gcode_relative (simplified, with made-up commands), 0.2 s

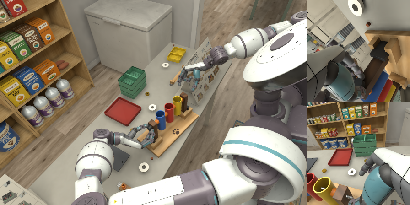R 483 -278 1025, 1 62 -78, 99 -13 -10, 47, tips 21 11 153, 21 104 155, 9 54 92. L 528 76 982, -20 -98 0, 85 -18 49, 18, tips 22 -36 153, 34 -73 155, 9 -75 154. Base. Camera 138 541 1907, 38 -53 -76, -84 -53 -6

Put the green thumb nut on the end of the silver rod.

T1 G91 G1 X19.2 Y-10.2 Z38.8 A11.1 B0.0 C-4.1 S47.5
T1 M100 (middle) 0.0 -0.4 1.0
T2 G91 G1 X0.0 Y0.0 Z0.0 A0.0 B0.0 C0.0 S3.2
